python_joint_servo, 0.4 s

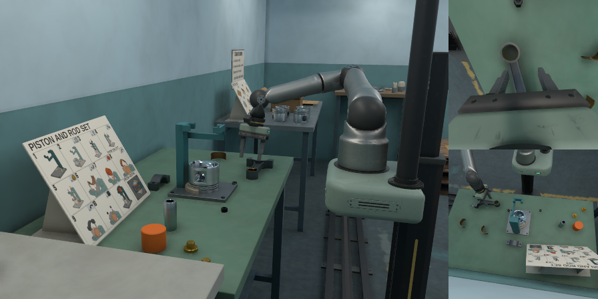R joints 90 76 80 115 -74 67 -63, 439 -234 854, 10 16 -98, 99 -13 8, 62. Torso joints 523. Camera 128 1315 1269, 25 -94 -24, -96 -26 1
arm.servo_j([1.566, 1.328, 1.398, 2.001, -1.292, 1.161, -1.095])
arm.gripper.move(0.062)
torso.move(0.523)

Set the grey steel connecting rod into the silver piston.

arm.servo_j([1.556, 1.268, 1.330, 1.959, -1.368, 1.239, -1.234])
torso.move(0.522)
